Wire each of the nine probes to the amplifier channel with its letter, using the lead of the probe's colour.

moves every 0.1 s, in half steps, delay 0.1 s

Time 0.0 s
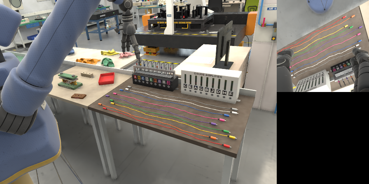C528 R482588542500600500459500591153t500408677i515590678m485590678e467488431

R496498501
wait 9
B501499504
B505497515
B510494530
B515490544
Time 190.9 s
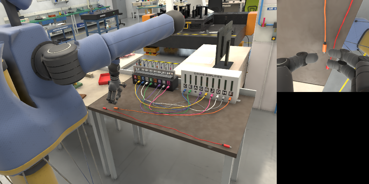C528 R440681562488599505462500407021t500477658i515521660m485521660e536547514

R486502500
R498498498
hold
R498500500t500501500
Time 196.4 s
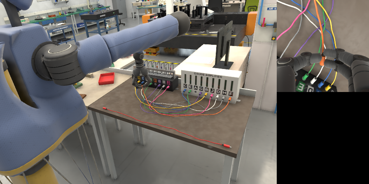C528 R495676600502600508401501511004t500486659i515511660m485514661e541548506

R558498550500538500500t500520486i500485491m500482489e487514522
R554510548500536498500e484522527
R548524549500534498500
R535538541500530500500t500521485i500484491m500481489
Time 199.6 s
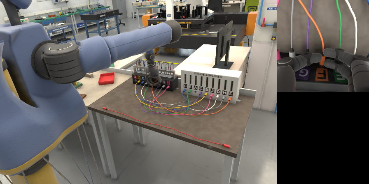C528 R516687621505599508415500553005t500486659i515511659m485514661e534558517

Rt500495499i500507501m500504499
Rt500495500i500504501
R497498496t500493500i500504500m500503500
R495482493500498500500t500492501i500504500m500504500
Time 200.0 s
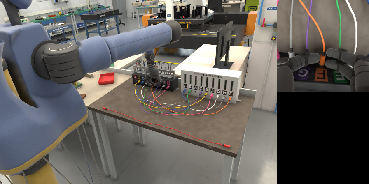C528 R516687621505599509415500553015t500480658i515518660m485518660e534558517

R488460488500494500500t500493501m500504500
R469440472500484500500t500498501
R448434455500472500500t500502500m500501500
R431454450500466500500
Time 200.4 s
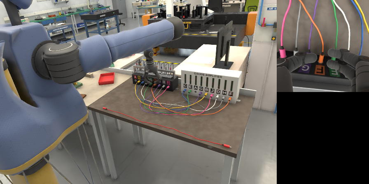C528 R510677616504599510410500543024t500475659i515521660m485521660e538551512

R424478453500464500500e508476485
R418496456500462500500
R417500458498460500500
R417500458498460500500
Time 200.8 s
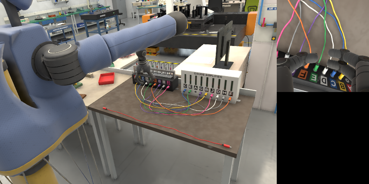C528 R494674606502599511401500517022t500477658i515521660m485521660e539547509

R416500456500462500500
R418500456500462500500e497496505
R419500458498462500500e492494511
R419502458498462500500e495498509
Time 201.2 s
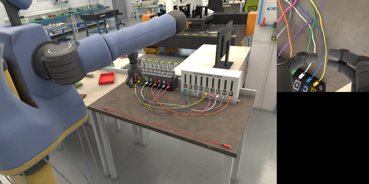C528 R477674597500599511401501489022t500477658i515521660m485521660e538545510

R417502458500462502500e492500511
R419500458500462502500
R421502458500464500500
R419500458500464500500
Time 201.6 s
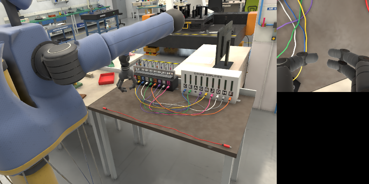C528 R462675589496599511406501465022t500477658i515521660m485521660e537545512

R417500460500462500500
R419500458498462500500e480500527
R419502458498462500500e480500527
R412506457500462502500e475506532
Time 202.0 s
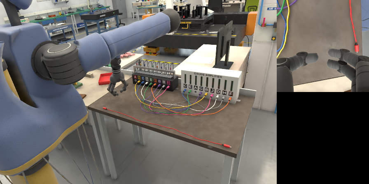C528 R443676579494599510422501438022t500477658i515521660m485521660e531544520

R408512454500462502500e469514537
R408518454500466500500e464518544
R409524451500468500500e459528547
R425520461500476500500e467526537
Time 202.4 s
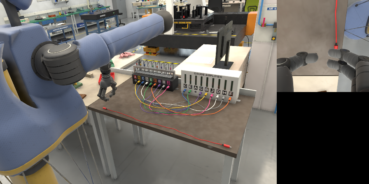C528 R425680570491599508440501420022t500477658i515521660m485521660e523547530

R443518471498482502500e476524526
R469510485
R489502494
R498498498500500500500
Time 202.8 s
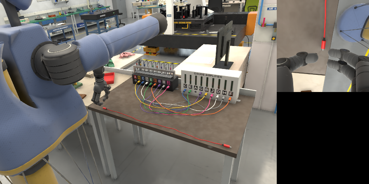C528 R417682565490599507447501415022t500477658i515521660m485521660e519550533

hold
R498500500
R505514495500500498500t500504499i500497499m500497499
R512530488497500496500t500502500i500498500m500498500
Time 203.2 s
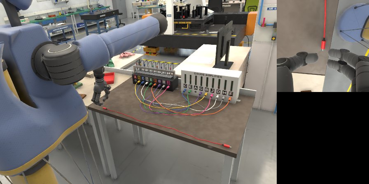C528 R418683565490599507447501415021t500478658i515521660m485521660e519551534

R518544485497500494500t500505498i500496498m500496498
R520550485497500494500t500499500i500500501m500500501
R513544490t500503499i500497499m500497499
R503532495t500499501i500501501m500501501
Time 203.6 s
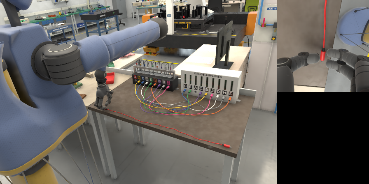C528 R422693562493600505447500415016t500480657i515519660m485519660e520558533

R498514498t500499501
hold
hold
Rt500504500i500496500m500496500
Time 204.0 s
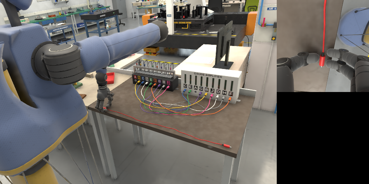C528 R422696562493600505447501415017t500480658i515519660m485519660e519560534

R498498500t500505500i500495500m500495500
hold
Rt500504500i500495500m500495500
Ri500495500m500495500
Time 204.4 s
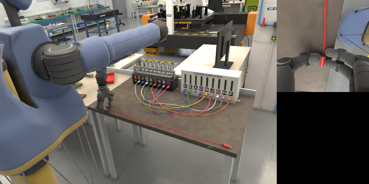C528 R422696562493600505447501415008t500484658i515514660m485514660e519560533

Rt500498500i500495500m500501500
Rt500502498i500497498m500497498
Rt500503498m500497498
hold
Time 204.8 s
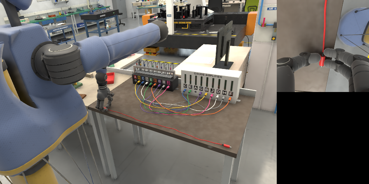C528 R422695562493600505447501415006t500484658i515511660m485513660e519560533

hold
R496486501e498486502
R496470501500502498500t500504499i500498500m500496499
R498446502500514498500t500504498
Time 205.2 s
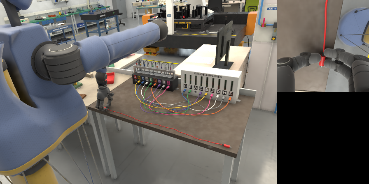C528 R422693562494600505447501415005t500485658i515511659m485513660e519557534

R503430506502526498500
R511430519504532497500t500505497i500497498m500495497
R520440535503536495500e501452494
R528460552501538496500t500506497i500496498m500494497e499466496
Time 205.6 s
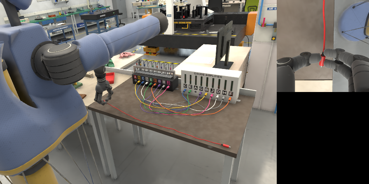C528 R425679566497600508429504429005t500485659i515511659m485513660e519547533

R537478567501538496500e503484495
R543492578501538496500t500507496i500495498m500493497e504496497
R545496580503538495500e498498502
R545498580503538495500t500508495i500494497m500492496e497502505
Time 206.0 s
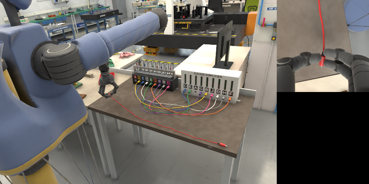C528 R434677582502600509413506452005t500485659i515511660m485513660e519544533

R547496580503538495500e493504507
R547496580501538494500t500510495m500491496e486508514
R545496580501536494500e479504520
R543498580503536493500t500511494i500493496
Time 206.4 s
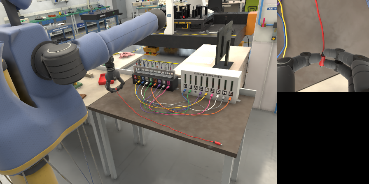C528 R444676599508599508403509477004t500485659i515511660m485513661e516545536

R545498582503538493500i500492496m500490495
R545496582501538494500
R545496582501538494500t500512492i500491495m500489494
R543498582501538494500e461506532
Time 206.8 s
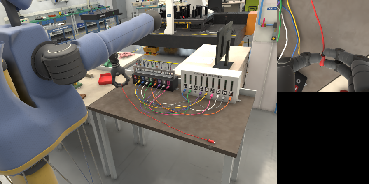C528 R455676617513599505401513505004t500485659i515510660m485513661e510547541

R545498580501538494500e444482541
R545496582501536494500t500514492i500490495m500488494e438486544
R545500580501536494500e442510542
R540518573499534494500t500514491i500490494m500487493
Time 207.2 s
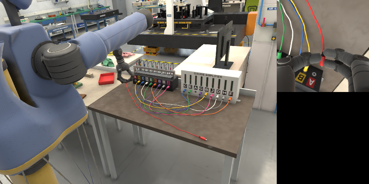C528 R464677634518598500407516532004t500485659i515510660m485513661e498545549

R536534563499532496500t500515490i500489493m500486492
R527544546501524496500
R519540529501518496500
R506524513t500516490i500487493m500485492
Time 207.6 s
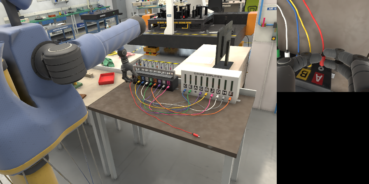C528 R471685645519598496415519549004t500486659i515510660m485513661e489556555

Rt500517489m500484492
hold
Rt500518488i500486492m500483491
hold
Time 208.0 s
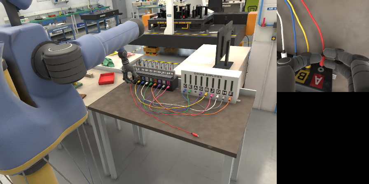C528 R471686645520598496415519550004t500485660i515510661m485513661e488557556

R498498500t500519487i500485491m500482490
R501500504498504500500
R503502508496506503500t500520486i500485490m500482489
R504502512496504503500
R506500511498502500500
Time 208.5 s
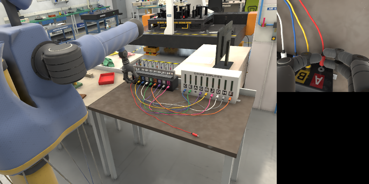C528 R472687646518598494417519552004t500485660i515510661m485513661e486559557

R505498509t500521485i500484489m500481488
R505496507
R505496509t500522484i500483489m500480488
R508498513
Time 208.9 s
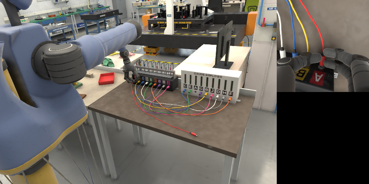C528 R473687648518598493417519552004t500485660i515510661m485513661e484559558

R511498517
R511498519t500523483i500482488m500479487
hold
Rt500524483i500481488m500478487
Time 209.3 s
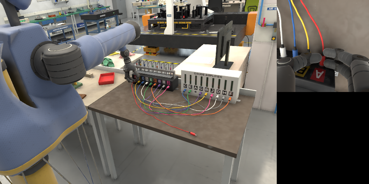C528 R475687650518598493417519552004t500485660i515510661m485513661e482560559

hold
Rt500525481i500481487m500478486
hold
R503498504
R500498500t500526481i500480487m500477486
R498496498t500519486i500486490m500483489
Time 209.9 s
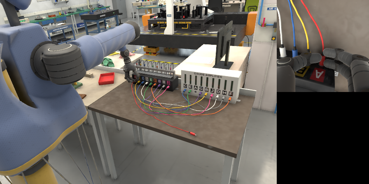C528 R475687650518598493417519553003t500485660i515510661m485513661e482560559

Rt500507494i500498496m500495495
Rt500497498i500506499m500503498
R498496500500500500500t500496499i500508500m500505499
Rt500495500i500508501
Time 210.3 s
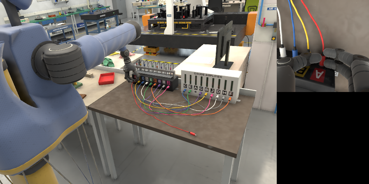C528 R475687650518598493417519552006t500485658i515512659m485514660e483560558

Rt500497501i500504501m500504501
R497494496t500497500i500504500m500506500
R495476493500502500500t500496500i500503500m500507500
R493456483500508500500t500497500e513466494
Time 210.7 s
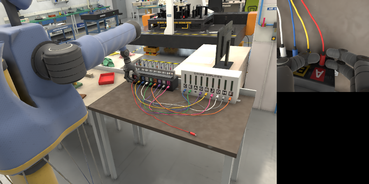C528 R475686650518598493417519553017t500480658i515519660m485519660e484559558

R497440454502518502500i500502500m500501500e537436478
R506436424502526502500e559422462
R525454403502530502500m500498500e577432447
R538480395502530502500e587462438
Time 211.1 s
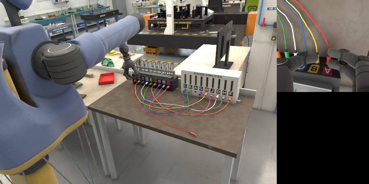C528 R475675639517598493425518564022t500478659i515521660m485522660e497543550

R546496396503528504500e593490433
R549500397500528502500e590500429
R549500397500528502500e586500426
R546500396502528502500
